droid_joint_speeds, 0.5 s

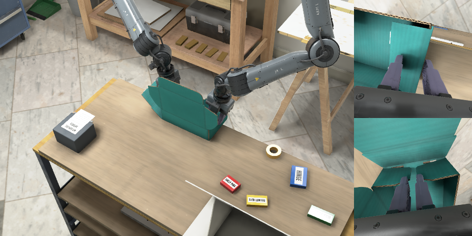R joints 35 36 -89 95 -44 -38 35, 294 -104 83, 3 18 -98, -100 -3 -4, 15. L joints 13 32 -59 94 -51 -47 110, 284 97 81, 1 -21 -98, -3 98 -21, 38. Torso joints 756. Base. Camera 1332 778 1380, -53 -45 -72, -59 80 -6

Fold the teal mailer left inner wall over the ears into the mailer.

[0.00, 0.00, 0.00, 0.00, 0.00, 0.00, 0.00, 0.82, 0.09, -0.27, -0.13, -0.35, -0.05, -0.37, 0.05, 0.59, 0.000, 0.000, 0.000, 0.000]
